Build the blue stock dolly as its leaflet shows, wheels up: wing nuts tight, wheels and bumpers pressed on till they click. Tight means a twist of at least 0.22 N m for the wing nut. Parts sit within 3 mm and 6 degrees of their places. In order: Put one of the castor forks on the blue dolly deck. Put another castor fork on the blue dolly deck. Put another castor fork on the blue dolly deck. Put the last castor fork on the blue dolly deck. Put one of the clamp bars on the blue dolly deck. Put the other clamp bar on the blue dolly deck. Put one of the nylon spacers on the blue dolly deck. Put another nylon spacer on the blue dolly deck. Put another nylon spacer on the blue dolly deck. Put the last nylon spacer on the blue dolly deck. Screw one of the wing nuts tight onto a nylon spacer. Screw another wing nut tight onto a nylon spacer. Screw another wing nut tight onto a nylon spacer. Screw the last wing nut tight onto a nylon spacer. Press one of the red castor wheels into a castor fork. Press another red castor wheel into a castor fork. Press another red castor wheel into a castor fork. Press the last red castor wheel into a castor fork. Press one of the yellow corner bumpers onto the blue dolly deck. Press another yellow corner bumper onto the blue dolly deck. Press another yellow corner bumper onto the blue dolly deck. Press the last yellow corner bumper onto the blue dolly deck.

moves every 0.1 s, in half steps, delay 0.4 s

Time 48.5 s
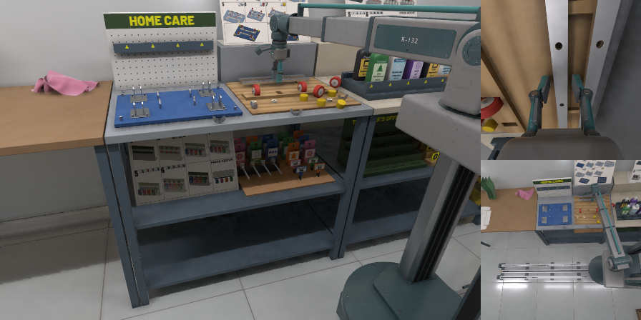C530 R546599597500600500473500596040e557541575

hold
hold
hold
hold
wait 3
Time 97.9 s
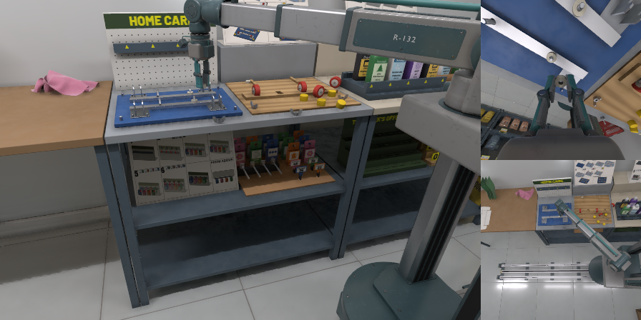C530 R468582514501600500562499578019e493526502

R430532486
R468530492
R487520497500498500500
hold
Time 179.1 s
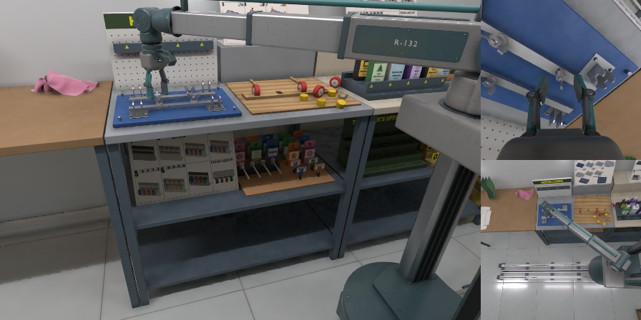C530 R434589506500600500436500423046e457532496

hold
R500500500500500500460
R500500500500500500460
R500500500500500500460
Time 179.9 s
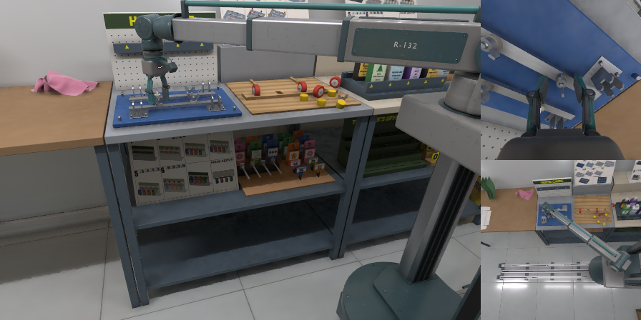C530 R435594507500600500436500423044e457536496

hold
hold
hold
R502500501500550500500
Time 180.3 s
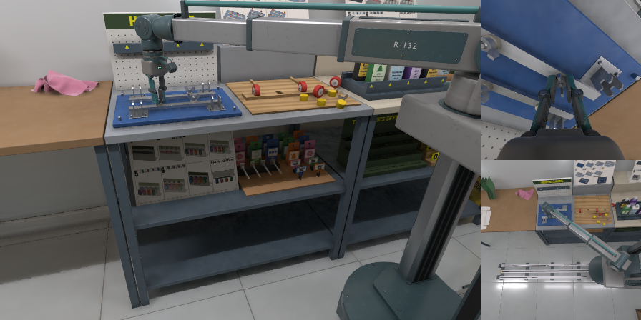C530 R435594506500600500436500423017e457536496

R502500501500598500500
R502500501500624500500
R502500501500626500500
R502500501500620500500
R503500502500618500500
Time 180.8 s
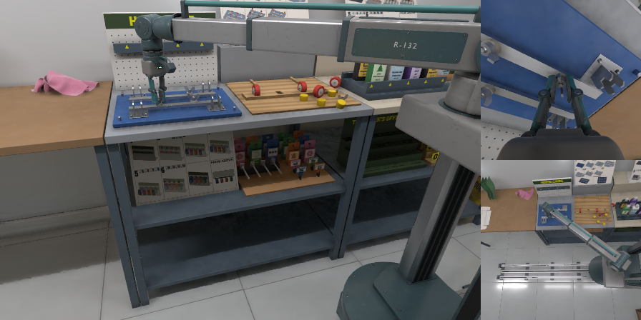C530 R435594506500600500426500432017e457536496

R503500502500616500500
R503500502500616500500
R504500501500616500500
R503500500500616500500
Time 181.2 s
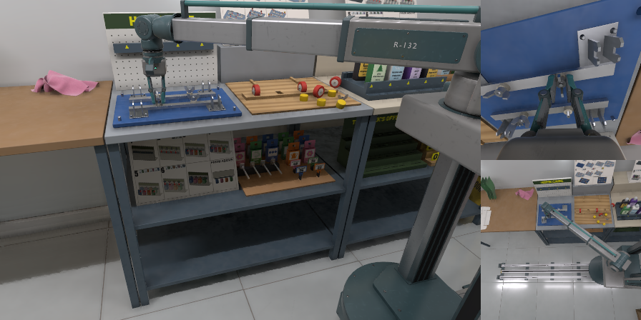C530 R434594506500600500400500496017e457536496

R503500500498616499500
R503500500498616499500
R503500500498616499500
R501500498500612500500
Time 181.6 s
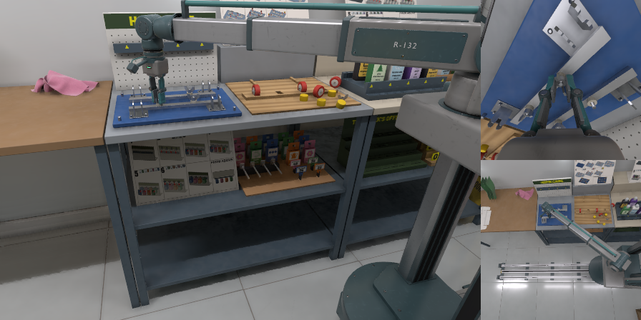C530 R435594507499600500418499558016e458536496

R501500498500592500500
R500500500500476500500
hold
hold
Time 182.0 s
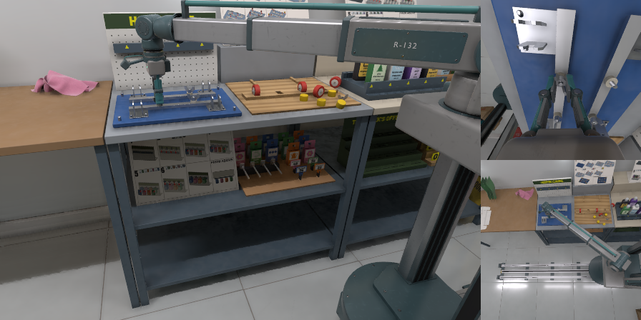C530 R435594507500600500470500595016e458536496

hold
hold
R500500500500496500521
hold
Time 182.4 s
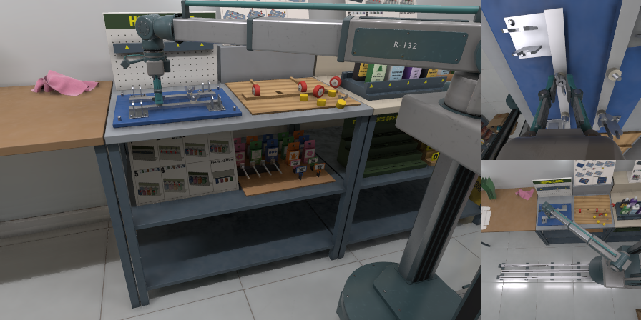C530 R435594507500600500474500597017e458536496

hold
hold
hold
hold
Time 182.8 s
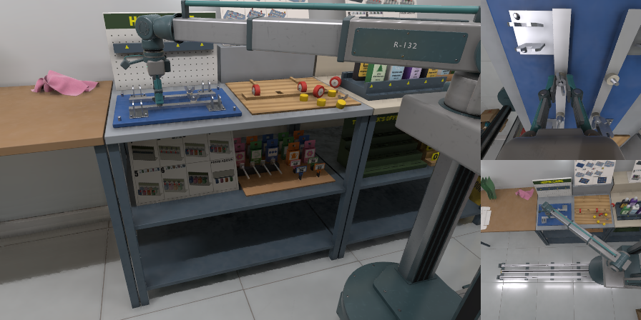C530 R435594507500600500468500595016e458536496

hold
hold
R504472501
R516446502500500500496
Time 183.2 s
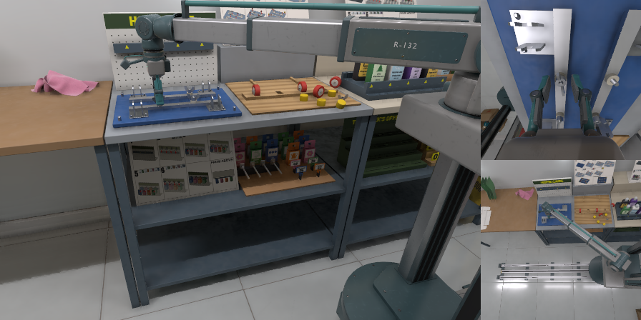C530 R435594507500600500467500594038e458536496

R559428513
R607434523500502500500
R646452531
R665474536500504500500
R672490536
R674498538
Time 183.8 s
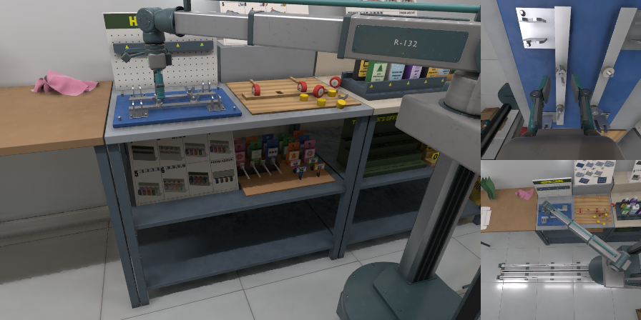C530 R438587507500600500467500594036e460530497

R676498539501502498500
R674500538501504498500
R674500538
R675500536498504499500
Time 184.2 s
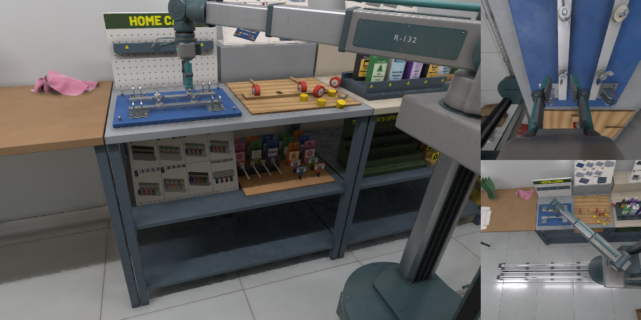C530 R463581513499600500469500595034e485525501

R675500536
R675500536501504498500
R674500538501504498500
R674500538
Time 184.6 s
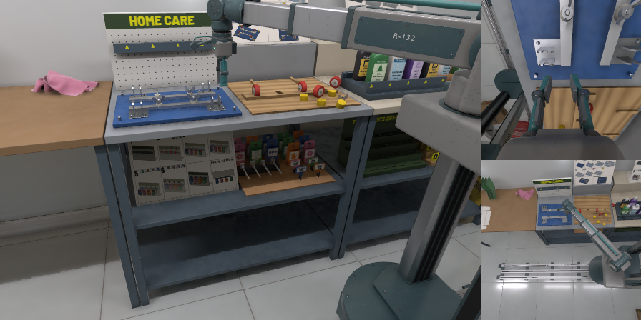C530 R492581520499600500470500596034e513525504

R674500538
R674502538501502498500
R675500536501504498500
R676500539
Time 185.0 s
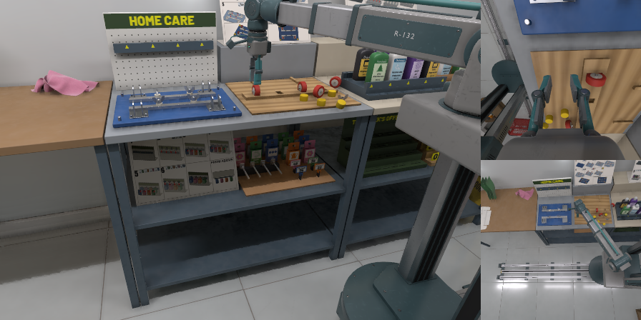C530 R522581526499600500472500596034e540525508

R676500539500504497500
R674500538
R674504538501504498500
R672510536
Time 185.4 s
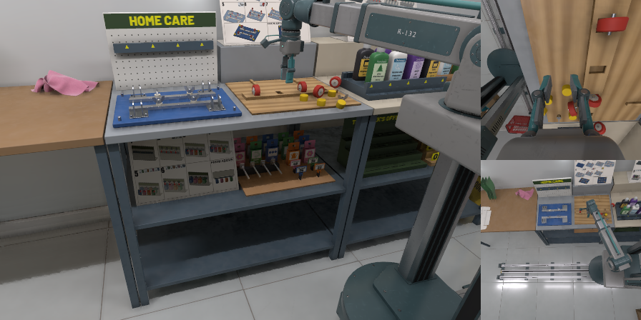C530 R551581532499600500474500596034e566525512

R656530534501504498500
R633550528
R588562521
R547560511
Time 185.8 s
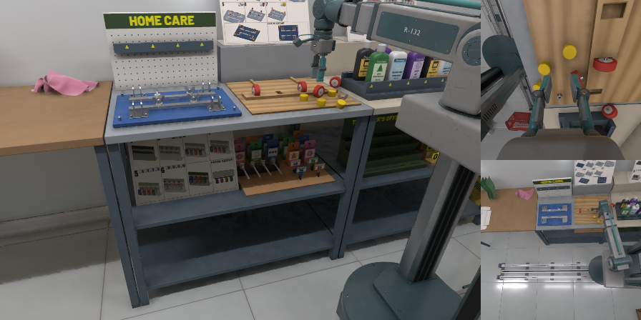C530 R580581539499600500476500597034e590526516

R516544505
R503526502
hold
hold
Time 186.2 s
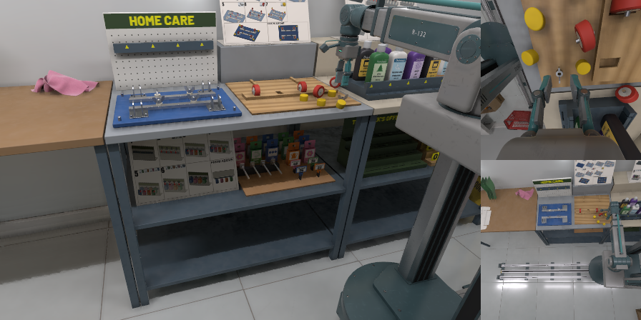C530 R603587544499600500477500597034e610531519

hold
hold
R501518496500502500500
R501532493500504500500
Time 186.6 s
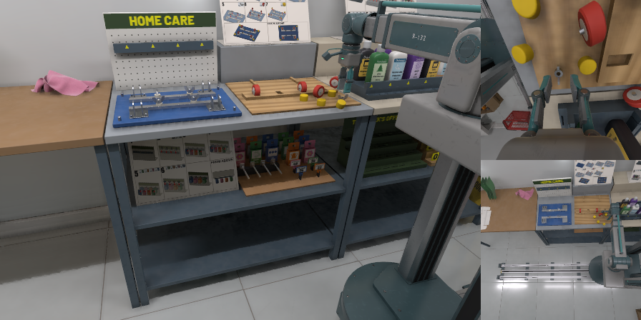C530 R605593544500600500477500597034e611536520

R501542493
R499540494
R500530497500502500500
R500520500
R500510500
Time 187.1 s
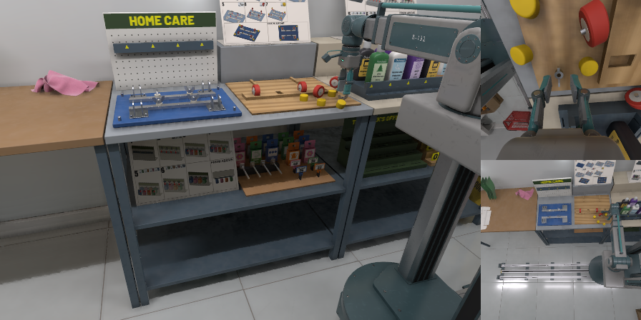C530 R605595544500600500478500598034e611538519

hold
hold
R500500500500500500466
hold
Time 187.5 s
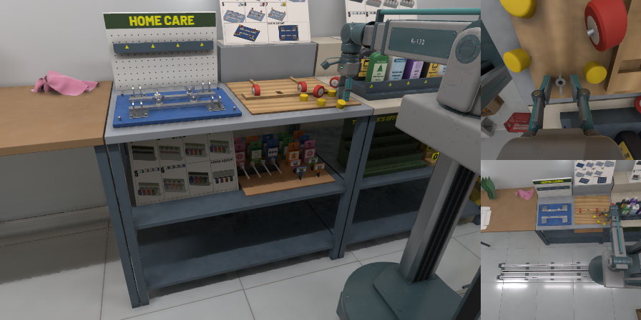C530 R605601543500600500479500598034e611542519

hold
hold
R500500500
hold
hold
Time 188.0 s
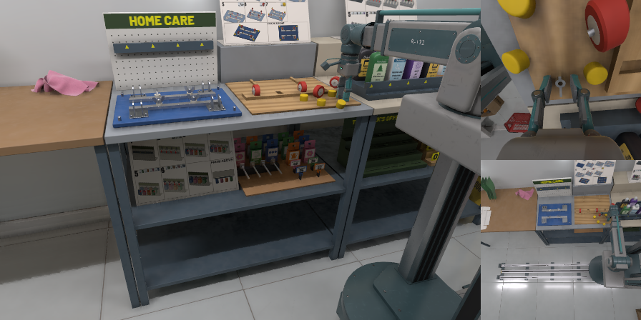C530 R605602543500600500480500598032e611543519

hold
hold
hold
R500474500500496500500
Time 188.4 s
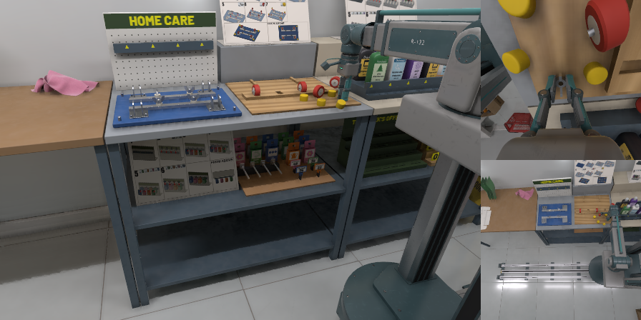C530 R605602543500600500480500598017e611543519

R494446501500492500500
R468412498500482500500
R434398494500474500500
R392412492500468500500
R361440490499466502500
R341470489499464502500
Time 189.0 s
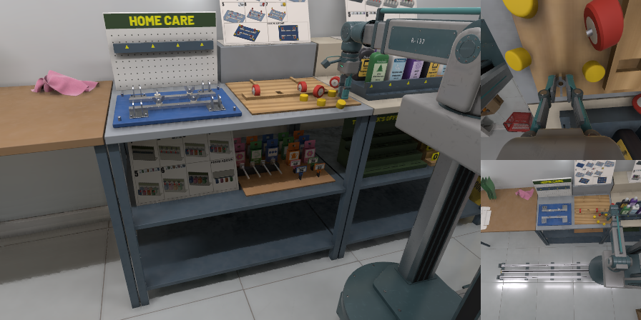C530 R605598543500600500478500598017e611540519

R332488487499464502500
R330496486499464502500
R330500486499464502500
R329500488499464502500
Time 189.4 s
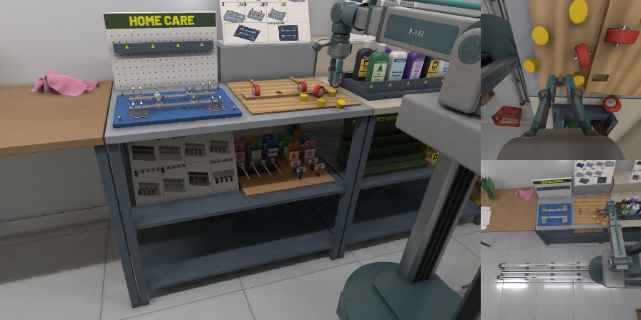C530 R590583542500600501462500593017e599528518

R329500488500464500500
R327500487500464500500
R329500488499464502500
R329500488500464503500
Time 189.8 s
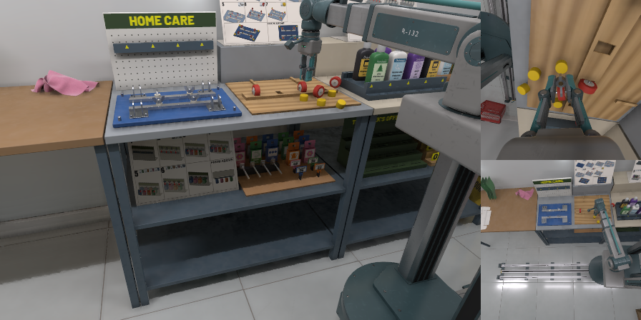C530 R563582540500600500444500583017e575526518

R329500488500464503500
R330500486500462503500
R330500486500462500500
R330500486500464500500
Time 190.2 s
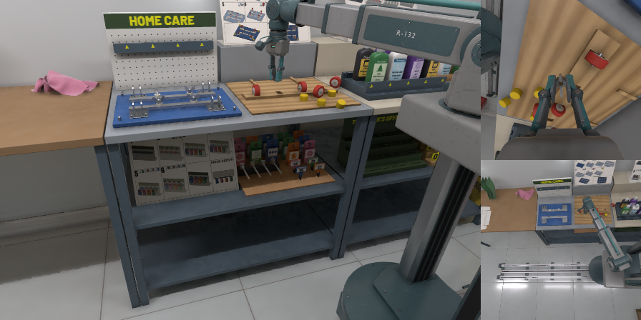C530 R534582538501600500428501569017e549526519

R329500488500464500500
R329500488499464502500
R331500489499464502500
R332500487499464502500
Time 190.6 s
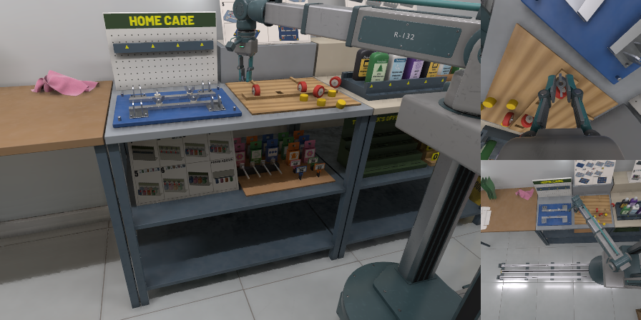C530 R506582536500600500415500552017e524526518

R330500486499464502500
R330500486500464503500
R332502487502464501500
R342508488502468501500
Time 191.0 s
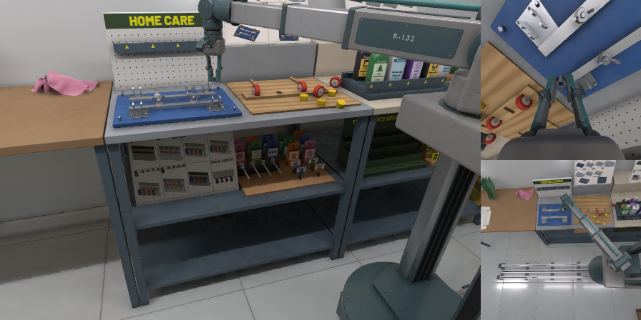C530 R477582534501600500406501534017e497526518

R358516490500472500500
R397526492499480502500
R435532495499488502500
R471528498
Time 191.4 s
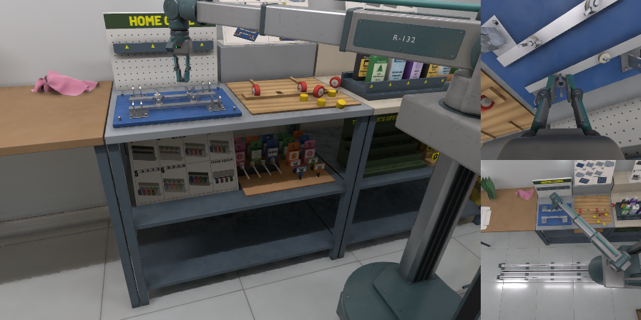C530 R449582531500600500401500513017e470526518

R490518500
R497510500
hold
hold
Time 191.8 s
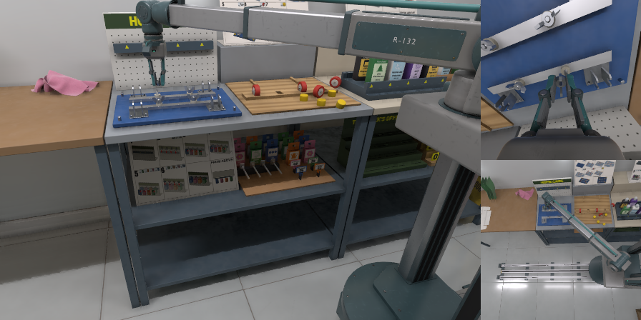C530 R430585530500600500400500500017e451529518

hold
hold
hold
R497500500
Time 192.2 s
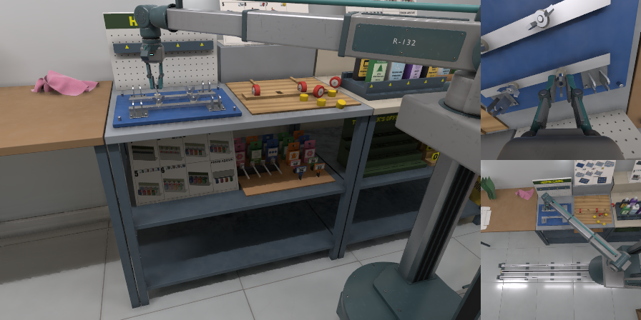C530 R428588530500600500400500499017e450531518

R497504500
R497508500
R499512502
R499512502
R500514500
R500514500
R500514500
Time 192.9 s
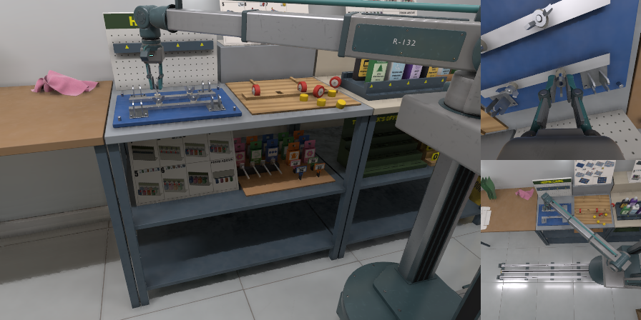C530 R428589530500600500400500499017e450532518

R500518500
R500516500
R500514500
R499514502
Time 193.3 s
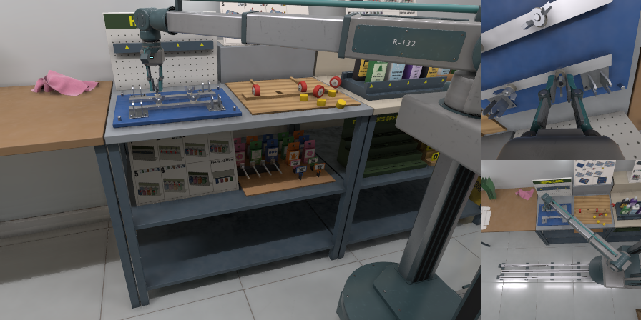C530 R428590530500600500400500499017e450533518

R499502502
hold
hold
hold
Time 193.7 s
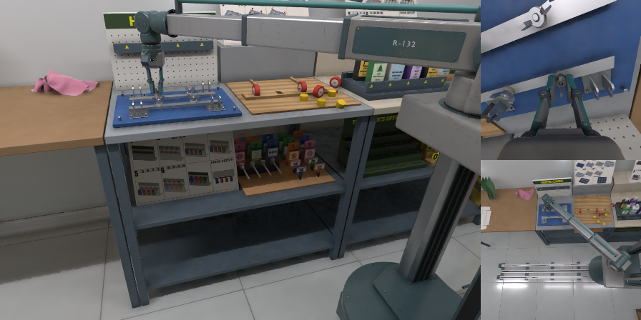C530 R428592530500600500400500499017e450535518

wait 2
R499502502500508500500
R500504500500548500500
R500504500500598500500
R500504500501634498500
R500504500501650498500
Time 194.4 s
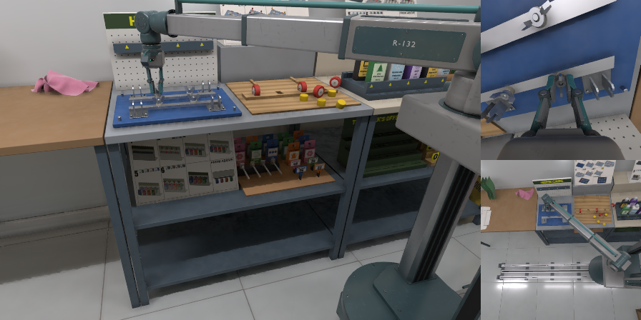C530 R428592530500600500400500499017e450535518

R500504500500656500500
R500504500500648500500
R500504500500608500500
R500504500500560500500
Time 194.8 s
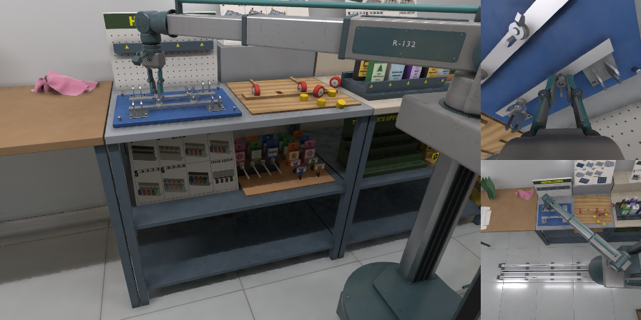C530 R428592530500600500409500541017e450535518

hold
hold
hold
hold
